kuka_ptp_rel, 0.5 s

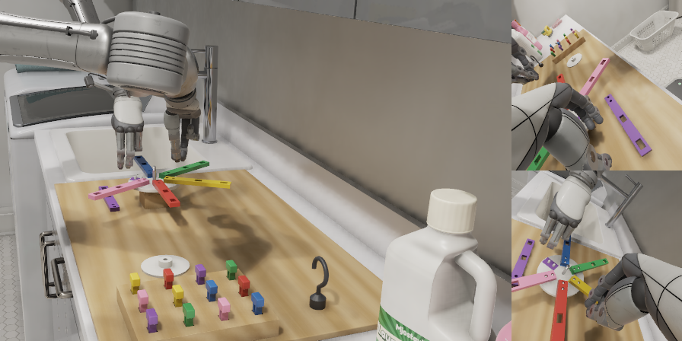R joints 73 60 -83 126 60 -43 32, 566 -80 163, 1 0 -100, 50 87 0, 0, tips 18 45 134, 26 55 135, 7 53 134, -11 45 66. L joints 96 59 -115 125 101 -24 -26, 495 131 102, -2 11 -99, 8 99 11, 46, tips 14 -20 134, 26 -82 135, 7 -81 135, -11 -43 71. Torso joints 888. Base. Camera 146 -1330 541, 42 86 -30, 90 -42 4

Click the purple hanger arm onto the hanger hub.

R: PTP_REL {A1 0.01, A2 0.10, A3 0.02, A4 0.06, A5 0.06, A6 0.04, A7 -0.05}
L: PTP_REL {A1 -7.52, A2 -5.04, A3 12.33, A4 -6.58, A5 15.41, A6 -20.98, A7 -39.48}
L: GRIP(45.8)
